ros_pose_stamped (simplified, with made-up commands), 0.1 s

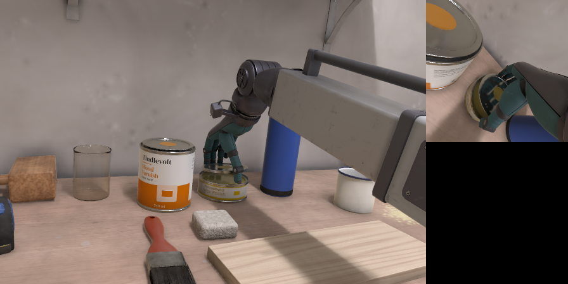R 655 -487 53, -9 -4 -99, 83 -56 -5, 93, tips 15 -13 120, 21 106 117, 4 105 123, -12 102 119, -28 99 100. Camera 365 196 272, 41 -89 -21, -89 -44 10
pose: {position: {x: 0.6546, y: -0.4871, z: 0.0527}, orientation: {x: -0.881, y: -0.470, z: 0.052, w: 0.003}}
gripper: {position: 0.0931}
thumb: {thumb_x: 0.0147, thumb_y: -0.0126, thumb_z: 0.1199}
index: {index_x: 0.0208, index_y: 0.1064, index_z: 0.1168}
middle: {middle_x: 0.0043, middle_y: 0.1050, middle_z: 0.1227}
ring: {ring_x: -0.0122, ring_y: 0.1019, ring_z: 0.1195}
little: {little_x: -0.0284, little_y: 0.0994, little_z: 0.0996}

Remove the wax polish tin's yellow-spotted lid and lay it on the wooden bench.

pose: {position: {x: 0.6537, y: -0.4868, z: 0.0683}, orientation: {x: -0.882, y: -0.470, z: 0.041, w: -0.016}}
thumb: {thumb_x: 0.0146, thumb_y: -0.0113, thumb_z: 0.1204}
index: {index_x: 0.0203, index_y: 0.1058, index_z: 0.1173}
middle: {middle_x: 0.0044, middle_y: 0.1034, middle_z: 0.1232}
ring: {ring_x: -0.0113, ring_y: 0.1016, ring_z: 0.1198}
